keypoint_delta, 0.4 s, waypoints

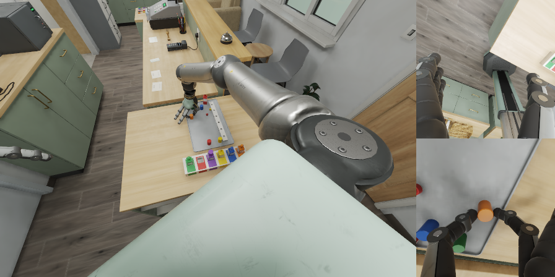R -109 681 623, -5 100 -4, -79 -6 -62, 23, tips 0 -22 145, 23 103 129, 0 19 147, -23 102 129. L -480 324 107, 0 100 0, 79 0 62, 126, tips 0 76 145, 23 -74 147, 0 -74 147, -23 -74 147. Base. Head -38 57. Camera 1577, 0 84 54, 100 0 0

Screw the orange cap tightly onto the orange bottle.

R501493498486498489516501510t500512496i500495504m500481492r500495504 L500500500 B500500500
